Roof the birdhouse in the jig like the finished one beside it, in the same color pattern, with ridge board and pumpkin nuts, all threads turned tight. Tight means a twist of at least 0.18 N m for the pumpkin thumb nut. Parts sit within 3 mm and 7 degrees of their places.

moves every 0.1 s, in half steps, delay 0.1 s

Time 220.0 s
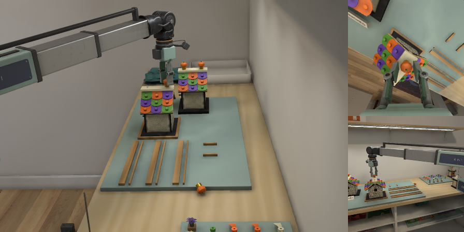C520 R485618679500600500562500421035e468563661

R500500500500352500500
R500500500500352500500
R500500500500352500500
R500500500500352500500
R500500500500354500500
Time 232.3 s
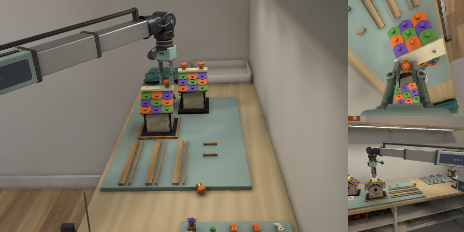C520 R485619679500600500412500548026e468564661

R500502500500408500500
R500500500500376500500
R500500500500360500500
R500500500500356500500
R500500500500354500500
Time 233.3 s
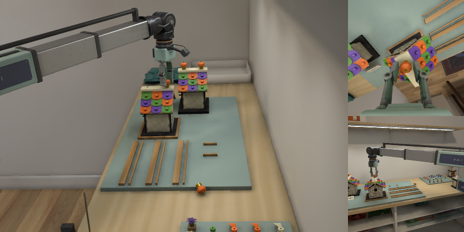C520 R485619679500600500456500410035e468564661

R500500500500352500500
R500500500500354500500
R500500500500354500500
R500500500500354500500
R500500500500352500500
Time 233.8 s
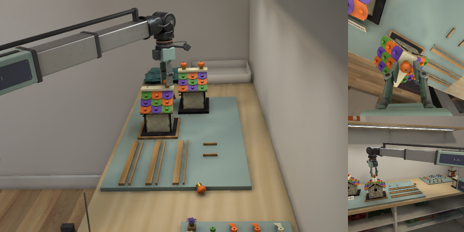C520 R485619679500600500554500416035e468564661

R500500502500352500500
R500500500500352500500
R500500500500352500500
R500500500500352500500
R500500500500354500500
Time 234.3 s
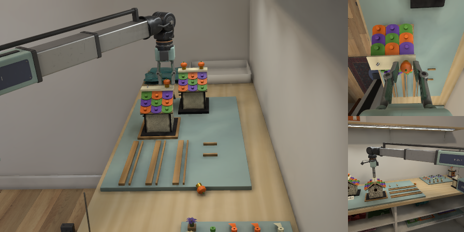C520 R485619679500600500600500503035e468564661

R500500500500354500500
R500500500500354500500
R500500500500352500500
R500500500500352500500
R500500500500352500500
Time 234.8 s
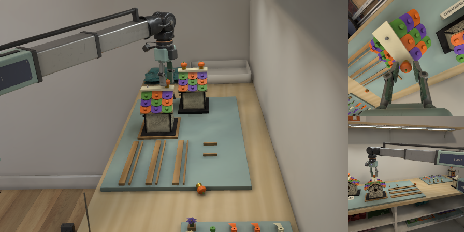C520 R485619679500600500550500587035e468564661

R500500500500352500500
R500500500500360500488
R500500500500398500500
R500500500500442500500
hold
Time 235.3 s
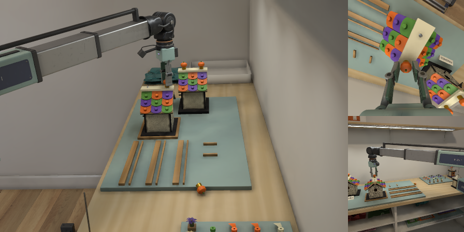C520 R485619679500600500456500590027e468564661

R500500500500500500500
R500500500500542500500
R500500500500586500500
R500500500500620500500
R500500500500636500500
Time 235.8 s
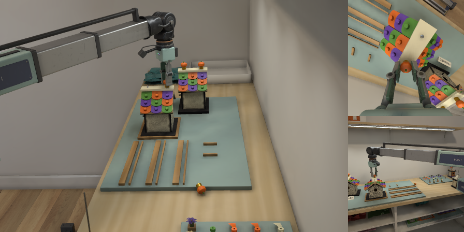C520 R485619679500600500464500593026e468564661

R500500500500642500500
R500500500500644500500
R500500500500644500500
R500500500500644500500
R500500500500644500500
